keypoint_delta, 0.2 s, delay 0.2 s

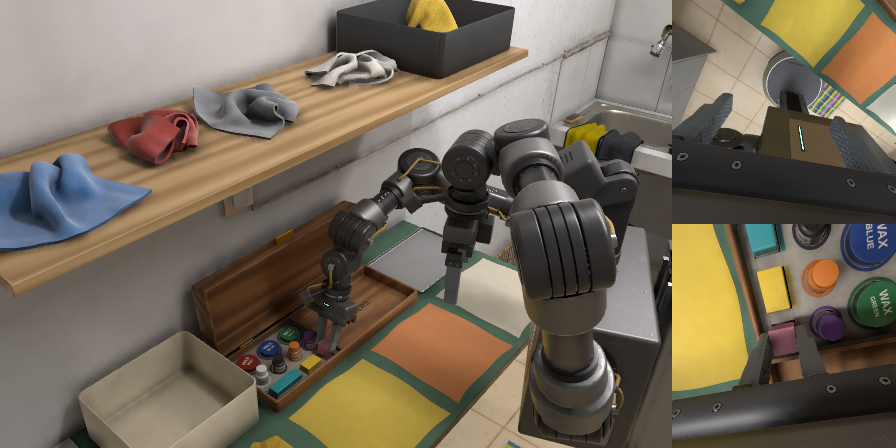R -22 1004 1126, -17 97 -20, -75 0 66, 27. L 200 605 843, 0 100 0, 32 0 95, 110. Base. Camera 1060, 0 52 86, 100 0 0

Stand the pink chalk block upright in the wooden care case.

R500509500496500503504500496 L500500500 B500500500
